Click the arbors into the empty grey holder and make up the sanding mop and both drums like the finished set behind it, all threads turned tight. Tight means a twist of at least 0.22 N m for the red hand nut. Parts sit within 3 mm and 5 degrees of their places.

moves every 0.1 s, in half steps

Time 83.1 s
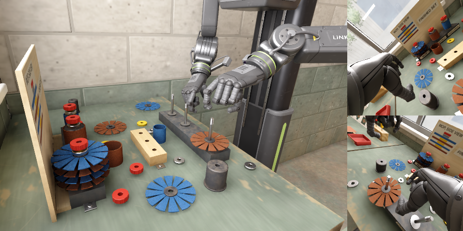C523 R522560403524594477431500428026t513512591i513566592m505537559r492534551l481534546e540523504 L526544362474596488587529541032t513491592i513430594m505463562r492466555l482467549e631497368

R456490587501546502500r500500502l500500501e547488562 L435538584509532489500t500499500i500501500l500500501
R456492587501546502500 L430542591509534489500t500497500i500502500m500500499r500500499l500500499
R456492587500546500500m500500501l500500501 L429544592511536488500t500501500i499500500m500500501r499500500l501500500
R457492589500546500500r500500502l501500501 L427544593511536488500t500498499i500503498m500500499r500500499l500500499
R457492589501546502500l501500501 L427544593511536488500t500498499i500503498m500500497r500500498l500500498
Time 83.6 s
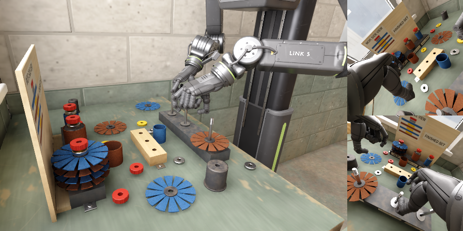C523 R511558423514594470409501460026t513512590i513566592m505536562r492534554l482533548e550519517 L509554383482598502597518517028t513489591i513433592m505463561r492466555l482467549e614508365

R457494589501548502500l500500501 L427542596511536488500t500497500m500500497l500500498
R457492589501548502500r500500501l500500501e544476531 L427542596512536490500t500502500i500498500m500500502r500500501l500500501
R459492587501548502500l500500501 L427544596512536490500i500497500
R458492586501546502500 L427544593512536490500
R458492586500546500500 L427544593511536488500
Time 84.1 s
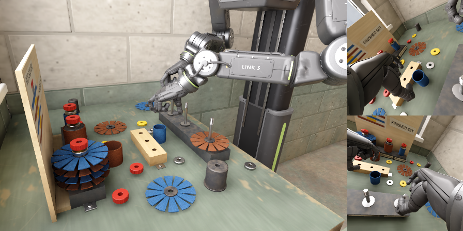C523 R501556442502594467400500494026t513512590i513566592m505536562r492534555l482533549e561514524 L493565404493599513599508491030t513490591i513432592m505463562r492466555l482467550e591515368

R458492586500546500500l500500501 L427542593511536488500
R459494587501546502500 L426542595509536489500
R458496586501546502500e525486505 L427542593509534489500
R458500586503548500500e511492509 L429542592509534489500
R458508586501548502500e496496514 L435538584511530491500
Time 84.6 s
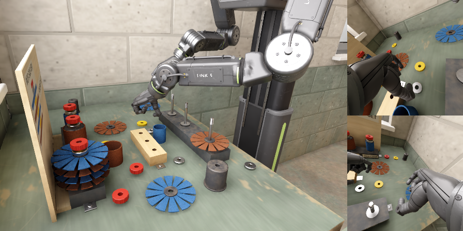C523 R491555461491595469404501529026t513512590i513566592m505536562r492534555l482533550e567510526 L478575425506598520594501465030t513490591i513431592m505463562r492466555l482467550e564516375

R459518585501546502500e496498508 L443532572509526492500
R459532585500538500500e498496507 L461522549506518495500
R459546585500524500500e498494510 L481510527
R459562582e487494522
R462578579501504502500e477496525
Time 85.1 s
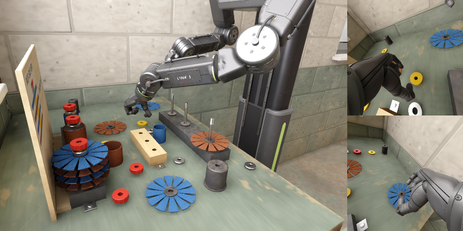C523 R482565480485594471413501548026t513512590i513566592m505536562r492534555l482533550e566509530 L471579434512597523589500455030t513490591i513431592m505463562r492466555l482467550e550513383

R465582570e471500522
R473576557e473502512
R483554538e481504506
R493528519
R500508506
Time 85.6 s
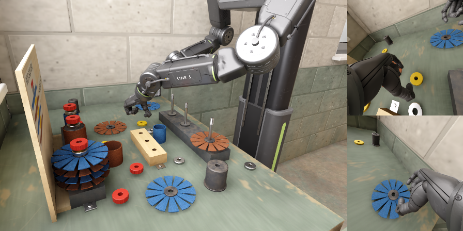C523 R476578490484594471413500549026t513512590i513566592m505536562r492534555l482533550e561509533 L471579434512597523590500455030t513490591i513431592m505463562r492466555l482467550e550513383

hold
hold
hold
L504510505
L506522510
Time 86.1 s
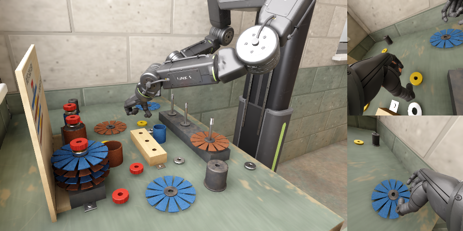C523 R476578490484594471413500549026t513512590i513566592m505536562r492534555l482533550e561509533 L472580434512597523590500456030t513490591i513431592m505463562r492466555l482467550e550513383

L509538516
L510546518
L510544515
L509534513
L506524508
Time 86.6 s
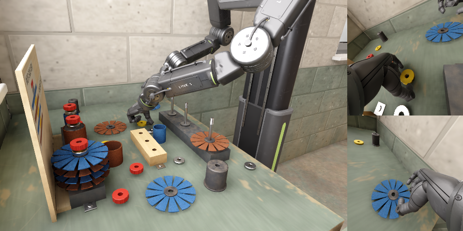C523 R476578490484594471413500549026t513512590i513566592m505536562r492534555l482533550e561509533 L473589438512597523589500455030t513490591i513431592m505463562r492466555l482467550e549513389

L505516503
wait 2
Lt499500500
L503504500
hold
Lt500497500i500503500
Lt500494500i500505500
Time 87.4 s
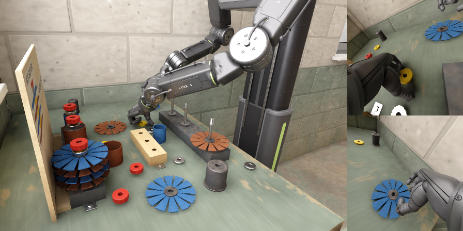C523 R477578490484594471413500549026t513512590i513566592m505536562r492534555l482533550e561509533 L473590438512597523590500456029t513489591i513432591m505463562r492466555l482467550e548513390

hold
Li501505500
Li501505500
Li501505500
Lt499502500i500501500
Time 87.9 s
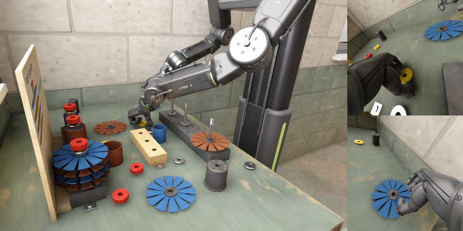C523 R477578490484594471413500549026t513512590i513566592m505536562r492534555l482533550e561509533 L473590438512597523590500456022t514485590i514438591m505463562r492466555l482467550e548513390

Lt499499500i500502500
Lt499496500i500504499m500500497r500500498l500500498
Lt500494499i501505498l501500498
L502500499r500500497
L502488499t500493499i501507498m500500497l501499498
L505472496r500500498
L517452489500496500500t500495499i501506499m500500497r500500498l500500498
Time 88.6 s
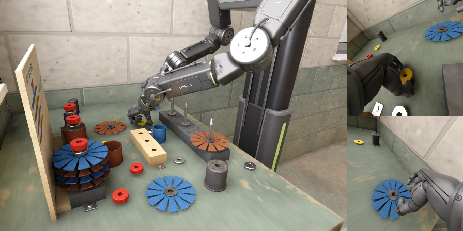C523 R476578490484594471413500549026t513512590i513566592m505536562r492534555l482533550e561509533 L473588438512597523590500455020t514484590i514439591m505463558r492466552l483466547e549514389

L533440474500490500500t500497499i500504499m500500497r500500498l500500498
L556432455500482500500t500498499
L574432439500476500500t500497499i500505499r500499499l500499499
L585432430500474500500i501506498r500499499l500499499
L588432428502474499500t500496499i501507498m500499499r500499498
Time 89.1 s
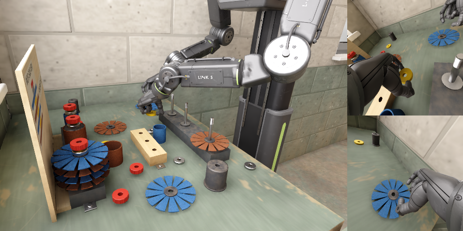C523 R477578490484594471413500549026t513512590i513566592m505536562r492534555l482533550e561509533 L485574428508597524595500468020t514484590i514439591m505463555r492466550l482466545e568517376

L588434428502474499500t500495499i501508498m500499498l500499499
L588434428500474500500l500499499
L588436428500474500500r499499499
L590440426500474500500l500500499e604462446
L593452424502474499500t500494498
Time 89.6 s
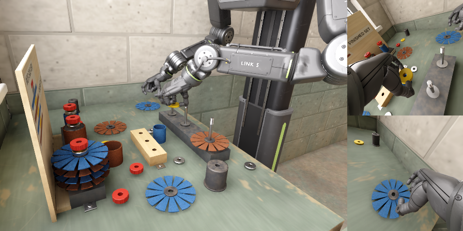C523 R477578490484594471413500549026t513512590i513566592m505536562r492534555l482533550e561509533 L504560412503597525599500488020t514484591i514439591m505462553r491465548l482465543e592513364

L596464421502474499500
L597482420500474500500
L594496422499474498500
L582510433499478498500
L565516447500482500500
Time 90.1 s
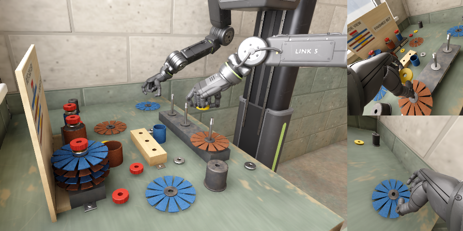C523 R477578490484594471413500549026t513512590i513566592m505536562r492534555l482533550e561509533 L524556394498597526600500508020t514484591i514439592m505462553r491465547l482465543e615499355

L539514469500490500500
L517508486
Lt500497499i501506498r500499499
Lt500499499i501504499m500500501r500499500l500500501
Lm500501502r500500501
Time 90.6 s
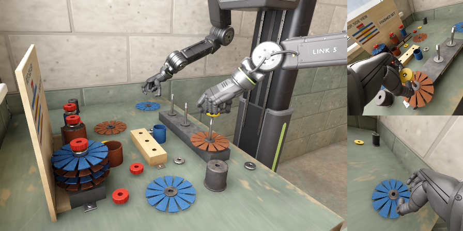C523 R477578490484594471413500549026t513512590i513566592m505536562r492534555l482533550e561509533 L529557390497597526599500512020t514484591i514439592m505462553r491464547l482465543e620495354

R500502500t500501500i500499499 L501500502r500501502l501501502
R497510497t500502500i501497499 L503506500m500501502
R495522491t500501500i500499500 L503510500502500499500
R490536485 L502514499
R489544481 L500516500
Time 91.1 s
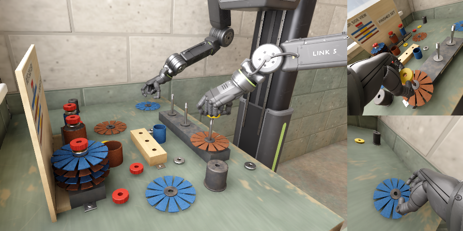C523 R476580489484594471413500549024t513514590i514564591m505536562r492534555l482533550e560511531 L529559390497596526599499512020t514484590i514439592m505463556r491465549l482466545e620495354

R490540482i500501500 L500516500
R494532487 L500516500
R498524494 L500518500
R497516497 L501524502
R500510500 L501534502r500500501
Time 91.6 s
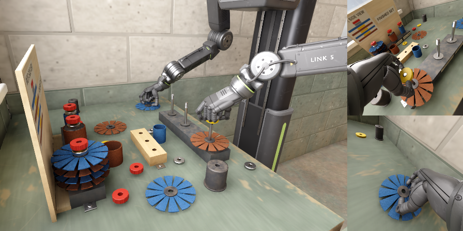C523 R474588486484594471413500549024t513514590i513565592m505536562r492534555l482533550e558514525 L529563390498596527599499512020t515484590i514439592m505463556r491465549l482466545e619497355

L503542500t499498500
L502550499
L502556499i500506498r500500499
L500550500t499497499m500499499l500500499
L501540502t499496499i501507498m500499498r500499498l500499499
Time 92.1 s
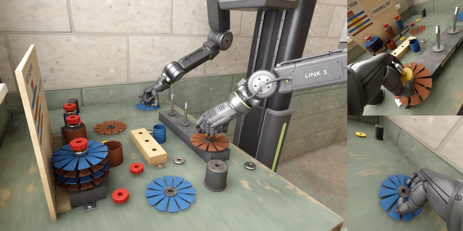C523 R474589486484594471413500549024t514514590i514565591m505536562r492534555l482533550e558514525 L529573390498596527599499512020t514484591i514439592m505463556r492465550l482466545e618501359

L502528499t499495499i501508498l500499499
Rt499500501 L502520499t499494499m500500498l500499499
Li501508497r500500499
hold
Ri499500501
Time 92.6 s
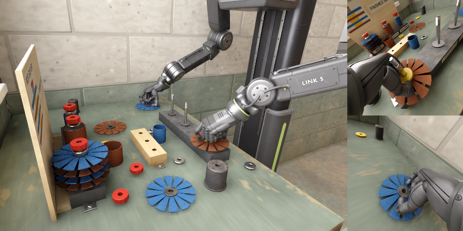C523 R474589486484594471413500549024t513514590i514565591m505536562r492534555l482533550e558514525 L529578390497596527599499512020t514484591i514439591m505463553r492464548l482465543e617503360

hold
Rt499499501
Rt500502501i500497501 Lt500496499i501506499
Rt501504500i501495500 Lt500499500i500502500
Lt500501500i500499500
Rt500504500i500495500
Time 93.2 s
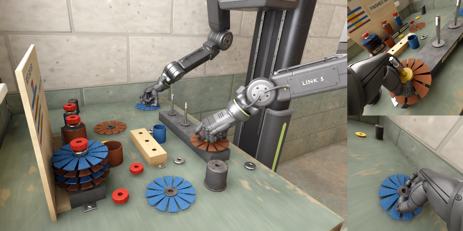C523 R474589486484594471413500549019t514517590i514561591m505536562r492534555l482533550e558514525 L529578390498596526599499512022t515484591i514437592m505463553r492464547l482465543e617503360

R500502500i500495500 Lt499502500i500499500
Lt499503500i500498500
Rt500503500i500501500 Lt498506500i499494500m500500501r500500501l500501501
Rt499500500i500499500 Lt498504500i499494500m500501505r500501504
Rt500502499i501496499m500500499r500500499l501500499 Lt499502500i499496500m500502506r500501503l501502503
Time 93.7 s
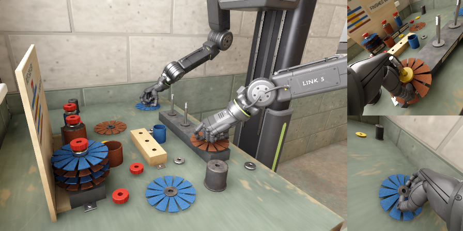C523 R474589485484594471413500549016t514519590i514559591m505536562r492534555l482533550e558514525 L529578390498596526599499512030t512490591i513432592m505463556r492465550l482466544e617503360

Rt500502499m500500497r500500497l501500498 Li500499500m500501506r500502503l501502503
R501500502t500504499i501495498 Lm500500505r500502503l501501504
R501488502m500500497l500500498 L498488501l500500503
R501472502m500500498r500500498l500500498e500492516 L499474498r500500502
R503446497i501494499m500500497r500500498e504488523 L498456488496496501500l500500502
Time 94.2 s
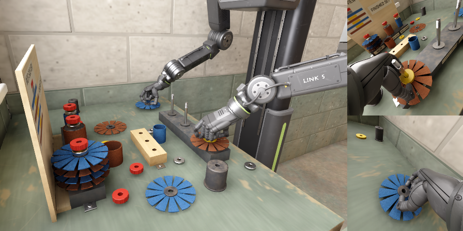C523 R474586486484595472413500549016t514519591i514558591m505536558r492534552l482533547e558514526 L529575390498596526599499512029t512490591i513431592m505464562r492467554l482467549e617502359

R505426490t500502499i500496499r500500498l500500498e509484526 L498448470493490501500r500500501
R515406477r500501498e517486517 L492446441487482503500r500500501
R523396462500498500500t500503499i500495498m500501499l500501499e521488509 L489450413484474506500
R531402444500490500500m500501499l500501499e518492503 L484454395481470506500r500499501
R540414429500480500500t500504498i501494498m500501498r500501498l500501499e513494502 L483456388480470504500
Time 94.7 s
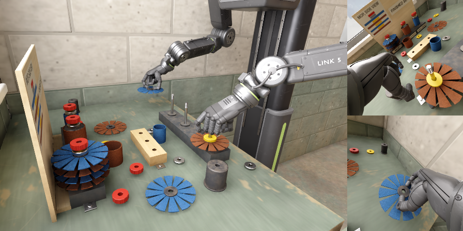C523 R479565478485595471411500546016t514519591i514558592m505537556r492535550l482534545e561511530 L526564373491598515596504528030t512490591i513431592m505464562r492466555l482467550e621498357

R546434419500468500500t500505498i501493498l500501498 L482456386478470505500
R551450412500460500500t500506498i501492497m500500498 L482454386478470505500
R553462408499456498500r500501499 L482456389478470505500
R555468404499456498500e482510494 L483456394478470505500
R555472401499454498500 L486464407481474503500
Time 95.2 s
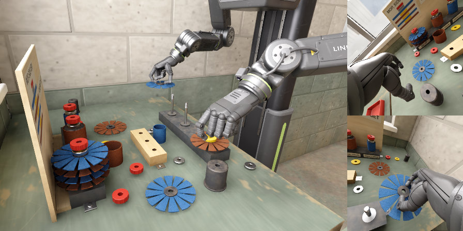C523 R490555457494595469402500518016t514519591i514558592m505537553r492536548l482535543e561511529 L522554348486599497587514547030t512490591i513431592m505464562r492466555l482467550e622496355

R555474401498454501500 L487470427484478503500e491500492
R555474401497454500500 L492482457e492500494
R556474402497454500500 L497492481
R556474402499454498500
R556474402499454498500
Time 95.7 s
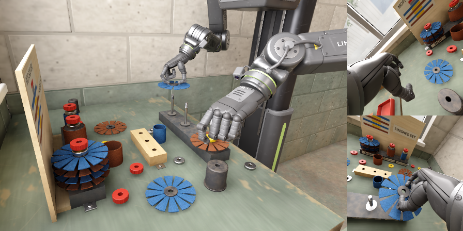C523 R503549435506595469401500483016t514519591i514558592m505537553r492536548l482535543e556516523 L521552340486599491583517553030t512490591i513431592m505464562r492466555l482467550e620496354

R555474401500456500500 L500498503
R556476400499456498500e464526442
R556484400499454498500
R556492400499454498500
R556504400497454500500
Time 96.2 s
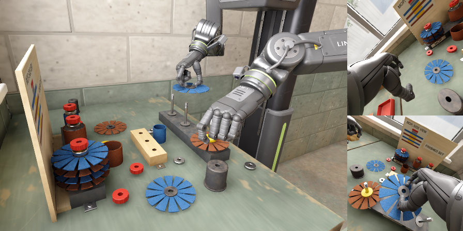C523 R516546413516595473413501451016t514519591i514558592m505537553r492536548l482535543e549521510 L521552340486599491583517553030t512490591i513431592m505464562r492466555l482467550e620496354

R555516401497454500500
R553532405497454500500
R550544410499456498500
R543548424499462498500
R533544440499470498500
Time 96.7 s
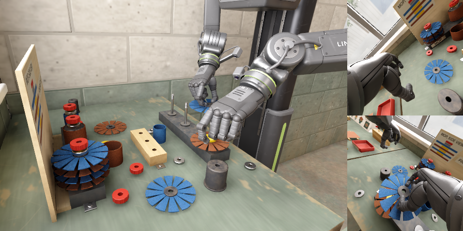C523 R527554393524595479433501426016t514519591i514558592m505537553r492536548l482535543e542523495 L521552340486599491583517553030t512490591i513431592m505464562r492466555l482467550e620496354

R520528465500480500500
hold
hold
R500500503497500500500t501504498i501494498m500501499r499500499
Rt501502498i501496498m500501500r499500500
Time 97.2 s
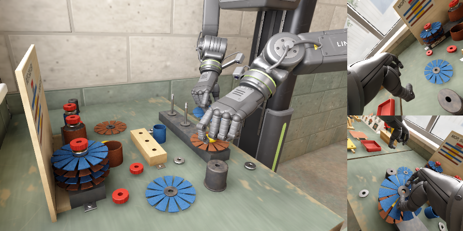C523 R529556390525595480438501422016t514519591i514558592m505538553r492536547l482535543e539523492 L521552340486599491583517553030t512490591i513431592m505464562r492466555l482467550e620496354

Rm500500501r500499501l500499501
Rt500502499m500499502r500499502
Rm500499502l501499502
hold
R501498504
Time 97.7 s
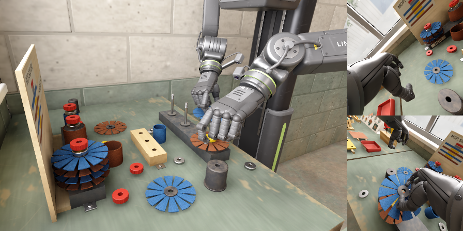C523 R529556390525595480437500422016t515519591i514558592m505537555r491535549l482534545e539523492 L521552340486599491583517553030t512490591i513431592m505464562r492466555l482467550e620496354

hold
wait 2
R500504503501500502500 L500498503
R500510506
R501512504501500502500
R501514504
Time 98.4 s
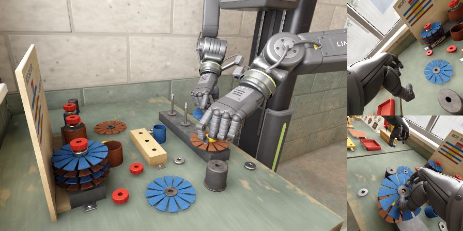C523 R529558390525595480437500422016t515519591i514558592m505537555r491535549l482534545e539523492 L521552340486599491583517553030t512490591i513431592m505464562r492466555l482467550e620496354

R500514503
R500516503
R500516503
R501520502
R501528502
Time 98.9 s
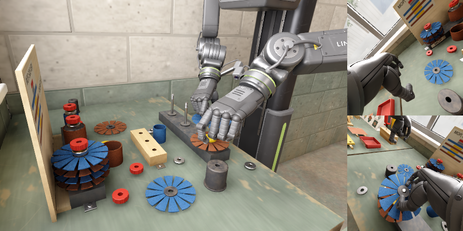C523 R529562390525595481437500422016t515519591i514558592m505537555r491535549l482534545e540523492 L521552340486599491583517553030t512490591i513431592m505464562r492466555l482467550e620496354

R501534502
R501544504e492500499
R501548504
R500544503
R500534503t499502499m500500501
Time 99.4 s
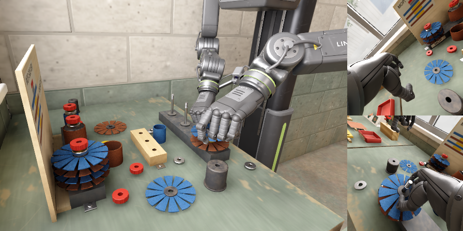C523 R529571390525595481437500422016t515519591i514558592m505537555r491535549l482534545e539523492 L521552340486599491583517553030t512490591i513431592m505464562r492466555l482467550e620496354

R500522503t499503498i500495498
R501514502t499502499i500496499
R501508502
hold
R500500503
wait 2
